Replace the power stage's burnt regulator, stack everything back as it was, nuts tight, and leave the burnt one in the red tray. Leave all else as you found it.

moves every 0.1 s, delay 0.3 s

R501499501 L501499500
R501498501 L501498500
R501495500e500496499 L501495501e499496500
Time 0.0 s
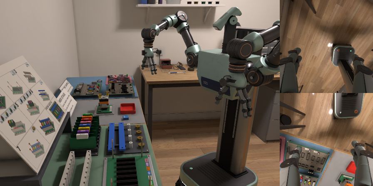C520 R512592626500600500548500412126t500425646i512574647m488574647e568514679 L591592465500600500452500588126t500575645i512426647m488426647e663512490

R501491500e500491499 L501491501e499491500
R501487501e499487499 L501487501e499487500
R501484501e499484500 L501484500e499484499
R501480500e499480499 L501480500e499480499
R501477500e500478499 L501478501e499478500
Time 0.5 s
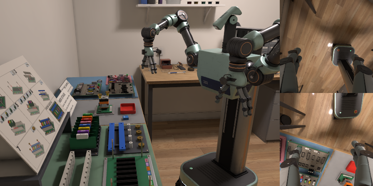C520 R512590626500600500548500412126t500425646i512574647m488574647e569512679 L591591465500600500452500588126t500575645i512426647m488426647e663510490

R501474501e501476498 L501474501e499476502
R501472501e502476498 L501472501e499476503
R501475501e501477498 L501474500e499477501
R501477500e500478499 L501476500e499478500
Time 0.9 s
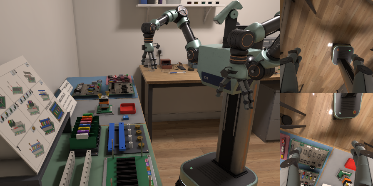C520 R512582626500600500548500412126t500425646i512574647m488574647e569504679 L591583465500600500452500588126t500575645i512426647m488426647e663502490

R501478500e499478499 L501478500e499478500
R500477500e500478499 L501478501e499478500
R501479501e499479500 L501479501e499479499
R501478501e499478500 L501478501e499478500
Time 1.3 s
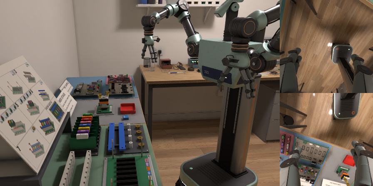C520 R512572626500600500548500412126t500425646i512574647m488574647e569495678 L591572465500600500452500588126t500575645i512426647m488426647e663492491

R501477501e500478499 L501478500e499478500
R501477500e500478499 L501478500e499478500
R501479500e499479500 L501479500e499479499
R501478500e499479499 L501478501e499479500
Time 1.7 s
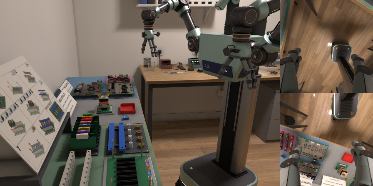C520 R512563626500600500548500412126t500425646i512574647m488574647e569486678 L591563465500600500452500588126t500575645i512426647m488426647e663483491

R501478501e500479499 L501478501e499479500
R501478501e500479500 L501477501e500478500
R501479501e499479500 L501479501e499479499
R501478501e500478499 L501478500e499479500
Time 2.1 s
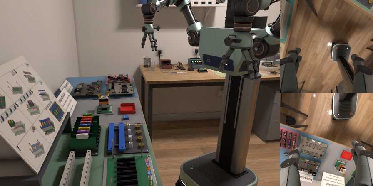C520 R512554626500600500548500412126t500425646i512574647m488574647e569477678 L591554465500600500452500588126t500575645i512426647m488426647e663474491

R501478500e500478499 L501478500e499479500
R501479500e499479499 L501478500e499479500
R501480501e499480500 L501480501e499479499
R501478501e499479500 L501478501e499479500
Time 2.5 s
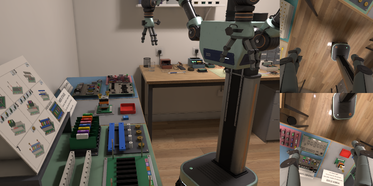C520 R512545626500600500548500412126t500425646i512574647m488574647e569468678 L591545465500600500452500588126t500575645i512426647m488426647e663466491

R501477501e500478499 L501477501e500478500
R501477501e500477499 L501477500e500478500
R501478500e499478499 L501478500e499479499
R501479500e499478499 L501479501e499479499
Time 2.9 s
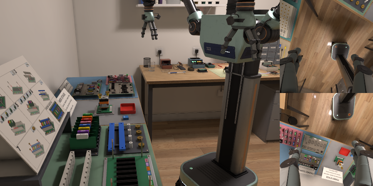C520 R512536626500600500548500412126t500425646i512574647m488574647e569459678 L590537465500600500452500588126t500575645i512426647m488426647e663457491

R501478501e499478499 L501478501e499478500
R501478501e499478500 L501478501e500478500
R501478501e500478500 L501478501e500479500
R501477501e500478499 L502477501e500478500
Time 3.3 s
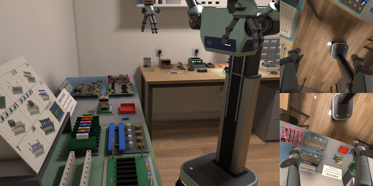C520 R512527626500600500548500412126t500425646i512574647m488574647e569450678 L590528465500600500452500588126t500575645i512426647m488426647e663448491

R502478501e500478499 L502478500e499479500
R501479500e499478499 L501479500e499479499
R501482500e497480500 L501482500e499480498
R501486501e497483501 L501486501e499482497
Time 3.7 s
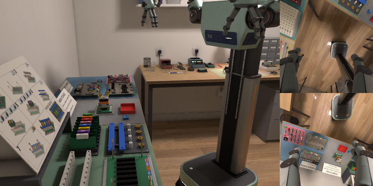C520 R512518626500600500548500412126t500425646i512574647m488574647e569441678 L590519465500600500452500588126t500575645i512426647m488426647e663439491

R501490501e498488501 L501490501e499488498
R501494501e499494500 L501494501e499494500
hold
hold
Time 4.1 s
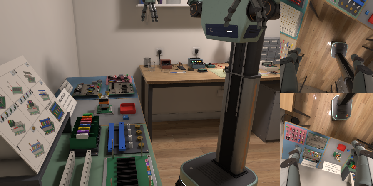C520 R512511626500600500548500412126t500425646i512574647m488574647e569433679 L591511465500600500452500588126t500575645i512426647m488426647e663430490

hold
B502502500
B508507500
B518515500
B529524500
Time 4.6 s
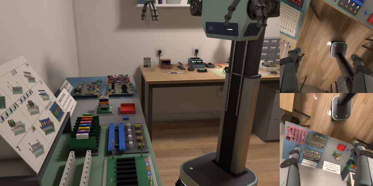C520 R512510626500600500548500412126t500425646i512574647m488574647e568431679 L591510465500600500452500588126t500575645i512426647m488426647e663429490

B538531500
B546536500
B550540500
B551541500
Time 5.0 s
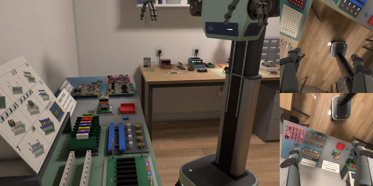C520 R510510620500600499548499412126t500425646i512574647m488574647e565431671 L588509459500600499452501588126t500575645i512426647m488426647e660429482

B550541500
B547538499
B542535499
B535529500
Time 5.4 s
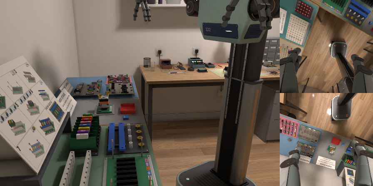C520 R498510594500600500548500412126t500425646i512574647m488574647e555431647 L577510433500600500452500588126t500575645i512426647m488426647e650429458

B527522501
B517513500
hold
hold
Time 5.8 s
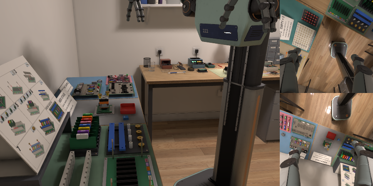C520 R490510572500600500548500412126t500425646i512574647m488574647e547432626 L568510411500600500452500588126t500575645i512426647m488426647e641429436

hold
hold
hold
hold
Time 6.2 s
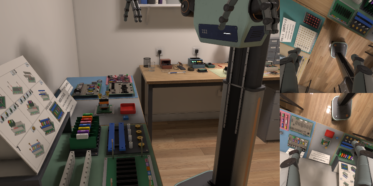C520 R488510567500600500548500412126t500425646i512574647m488574647e545432622 L566510406500600500452500588126t500575645i512426647m488426647e640429431

hold
hold
hold
hold
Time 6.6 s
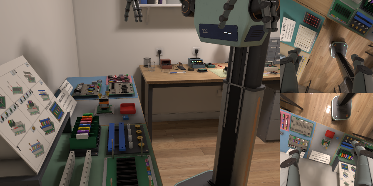C520 R488510568500600500547500412126t500425646i512574647m488574647e544431621 L566510407500600500452500588126t500575645i512426647m488426647e639429432

hold
hold
R500500498499500500500
R500501496498500499500
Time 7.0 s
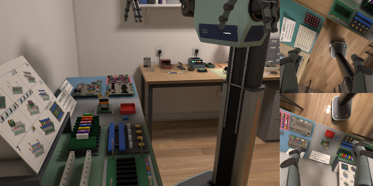C520 R488510568500600500547500412126t500425646i512574647m488574647e545431621 L566510407500600500452500588126t500575645i512426647m488426647e639429431

R502502495496499498500
R502503493494499498500
R502504491492499498500
R502504489491499497500
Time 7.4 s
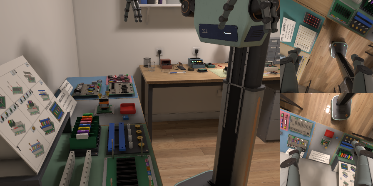C520 R488510567500600499548499412126t500425646i512574647m488574647e544432621 L566510407500600500452500588126t500575645i512426647m488426647e639429431

R502504486489499496500
R502504483488500496500
R502504481486500496500
R502503480484500496500
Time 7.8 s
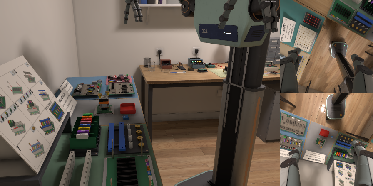C520 R488512563504599488549488414126t500425646i512574647m488574647e542435624 L566510407500600500452500588126t500575645i512426647m488426647e639429431

R502502479482500495500
R501501478482500495500
R500499477481501494500
R498497475479503494500
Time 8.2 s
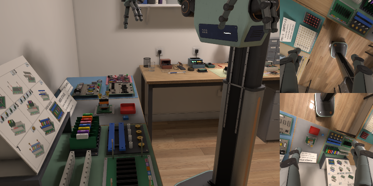C520 R488514554509594468548468418126t500425646i512574647m488574647e538441628 L566510407500600500452500588126t500575645i512426647m488426647e639429431

R497495476478504494500
R495493477477505494500
R493491479477506493500
R490490480476507493500
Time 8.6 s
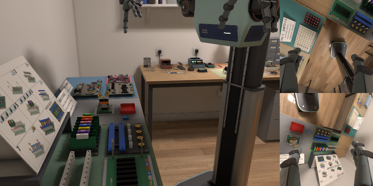C520 R488513544515581444543443430126t500425646i512574647m488574647e532450634 L566510407500600500452500588126t500575645i512426647m488426647e639429431

R487489482476509493500
R484489485476510492500
R480490489476512491500
R477492493477514490500
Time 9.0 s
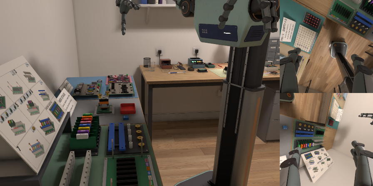C520 R484510534515556419532419450126t500425646i512574647m488574647e528464640 L566510407500600500452500588126t500575645i512426647m488426647e639429431

R474494496478515489500e497544508
R471497500479516489500e500542505
R467500504481518490500e502545503 Le498499500
R464501508482520492500e504550503
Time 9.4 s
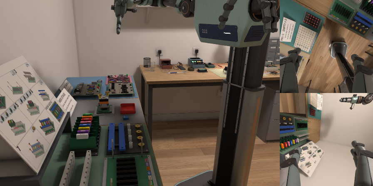C520 R474505529504524403516404477126t500425646i512574647m488574647e525483645 L566510407500600500452500588126t500575645i512426647m488426647e639429431

R461505512484522493500e505551500
R461512514486522492500
R463518516488522491500
R466525516490521489500
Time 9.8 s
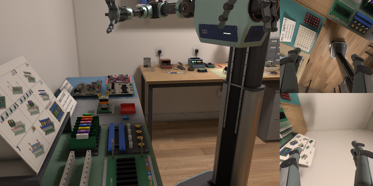C520 R460504530480496402500400504126t500425646i512574647m488574647e525501646 L566510407500600500452500588126t500575645i512426647m488426647e639429431

R470533515492520487500
R474539512494518485500
R480546509495516483500
R486549505496514482500
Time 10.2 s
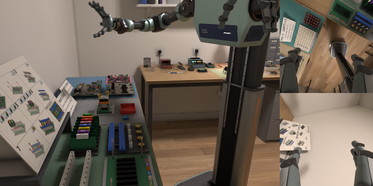C520 R443512538450483415492403524126t500425646i512574647m488574647e529522643 L566510407500600500452500588126t500575645i512426647m488426647e639429431

R493554500497512480500
R499557495499509479500
R504557490501506478500
R503559488504505477500
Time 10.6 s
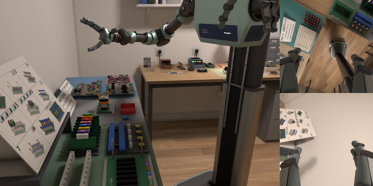C520 R433531542428491431477410536126t500425646i512574647m488574647e535542635 L566510407500600500452500588126t500575645i512426647m488426647e639429431

R500553489509503479500
R499548491512501480500
R501543492513498481500
R503542494514497482500
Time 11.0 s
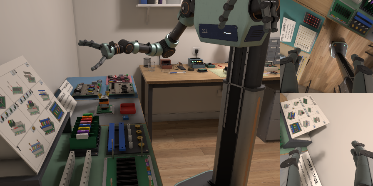C520 R433556539422514439454421540126t500425646i512574647m488574647e541558622 L566510407500600500452500588126t500575645i512426647m488426647e639429431

R506539496515496483500
R509534497514495484500
R512531497514493484500
R515528497513492484500
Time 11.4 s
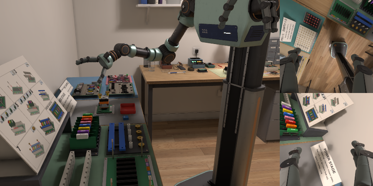C520 R433577535431545443433431526126t500425646i512574647m488574647e539563610 L566510407500600500452500588126t500575645i512426647m488426647e639429431

R518525497512491484500
R520521496511491485500
R519516497510491487500
R517512501511490488500
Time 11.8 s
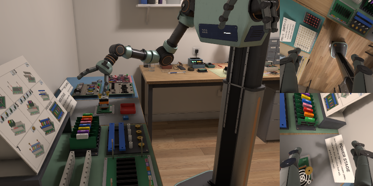C520 R437591534450570449416446507126t500425646i512574647m488574647e535565601 L566510407500600500452500588126t500575645i512426647m488426647e639429431

R511508508513490491500
R505505514515490493500
R501503520516490495500
R499500523516491496500
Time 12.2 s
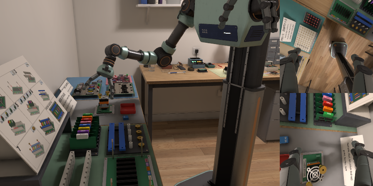C520 R445599532472585455407464489126t500425646i512574647m488574647e532565594 L566510407500600500452500588126t500575645i512426647m488426647e639429431

R498497523515492497500
R498495522514493497500
R499495520513494496500
R500494517511495496500
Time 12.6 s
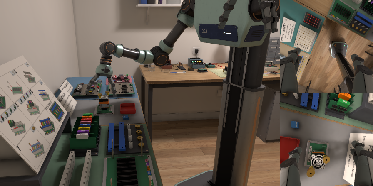C520 R447601540486595472408477469126t500425646i512574647m488574647e526562589 L566510407500600500452500588126t500575645i512426647m488426647e639429431

R501494515509496496500
R501494513508497497500
R501494512507497497500
R501495509505498498500
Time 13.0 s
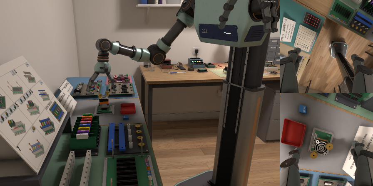C520 R447600549494599489410489457126t500425646i512574647m488574647e522560587 L566510407500600500452500588126t500575645i512426647m488426647e639429431

R501496507504499498500
R501497505
R501497502501499500500
hold
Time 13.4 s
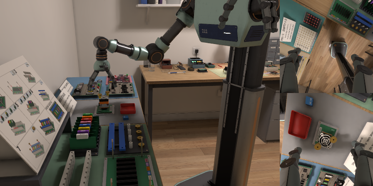C520 R447598554499600498412498453126t500425646i512574647m488574647e519558585 L566510407500600500452500588126t500575645i512426647m488426647e639429431

hold
hold
hold
hold
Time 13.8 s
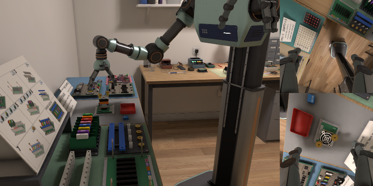C520 R447597555500600500412500452126t500425646i512574647m488574647e519558585 L566510407500600500452500588126t500575645i512426647m488426647e639429431

R501499501
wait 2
R502499501500508499500t500507500i500493500m500493500
R502499501500518499500t500512500i500488500m500488500
R503500502500531500500t500511500i500489500m500489500
R503501502500540500500t500509499i500490499m500490499
R504501502500545500500t500507500i500489500m500489500
R503501502500548500500t500506500i500489500m500489500
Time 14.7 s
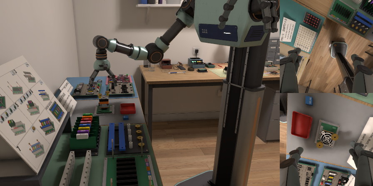C520 R448597555501600500407501463118t500432646i512567647m488567647e519558585 L566510407500600500452500588126t500575645i512426647m488426647e639429431

R504501503500548500500t500506500i500488500m500488500
R504501502500547500500t500507500i500489500m500489500
R504501502500548500500t500507500i500489500m500489500
R503501502500548500500t500508500i500488500m500488500
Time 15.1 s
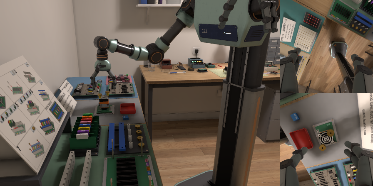C520 R449598555501600500403500525095t500442646i512554647m488554647e520558586 L566510407500600500452500588126t500575645i512426647m488426647e639429431

R503501503500548500500t500508500i500488500m500488500
R503501502500548500500t500509500i500488500m500488500
R503501502500547500500t500509500i500495500m500495500
R504502502500548500500t500509500i500495500m500495500
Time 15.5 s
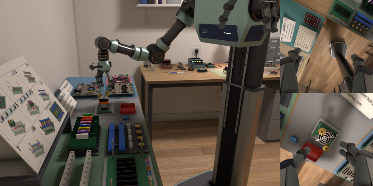C520 R450599556501600500441500580073t500450646i512540647m488540647e521559587 L566510407500600500452500588126t500575645i512426647m488426647e639429431

R504501503500547500500t500512500i500496500m500496500
R504501503500548500500t500508500i500499500m500499500
R503501502500547500500t500507498i500493498m500493498
R503501502500544500500t500504500i500498500m500498500
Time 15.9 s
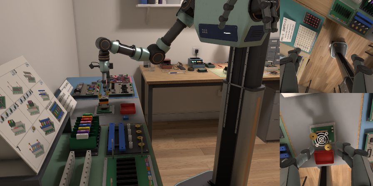C520 R451599557500600500505500600053t500460646i512531647m488531647e522560588 L566510407500600500452500588126t500575645i512426647m488426647e639429431

R502501502500536500500t500507499i500495499m500495499
R502500502500526500500t500515497i500490498m500490498
R502500501500513500500t500501500i500501500m500501500
Rt500496501i500504501m500504501
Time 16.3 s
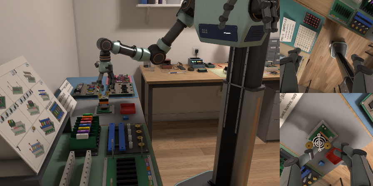C520 R452600557500600500566500575039t500470645i512526646m488526646e523560589 L566510407500600500452500588126t500575645i512426647m488426647e639429431

R501499500
R501499500500500500500
hold
Rt500504500i500496500m500496500
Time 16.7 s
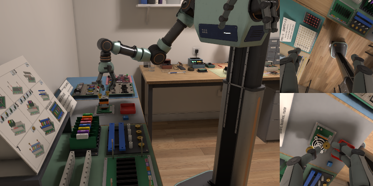C520 R452601558500600500582500558031t500475645i512524646m488524646e523560590 L566510407500600500452500588126t500575645i512426647m488426647e639429431

R500501501t500505500i500495500m500495500
R500504501t500505500i500495500m500495500
R500509501500501500500t500505500i500495500m500495500
R501513501t500505500i500495500m500495500
R501512501500501500500t500505500i500495500m500495500
